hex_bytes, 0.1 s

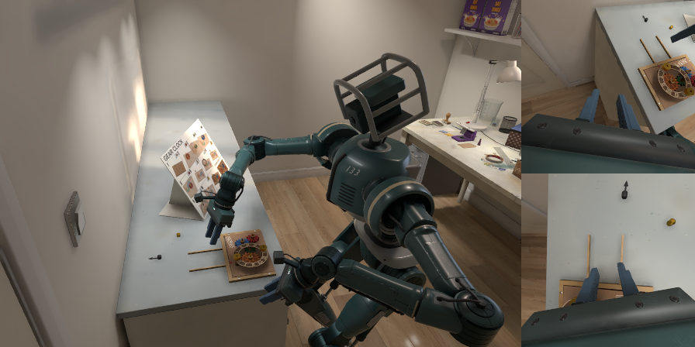R -150 756 910, -32 92 -20, -46 3 89, 33. L 32 722 644, -64 74 21, 31 0 95, 32. Base. Camera 836, 1 49 87, 100 -2 0

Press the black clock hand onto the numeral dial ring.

8D58AB8968318AA77BB92800800800800800800B56800800800
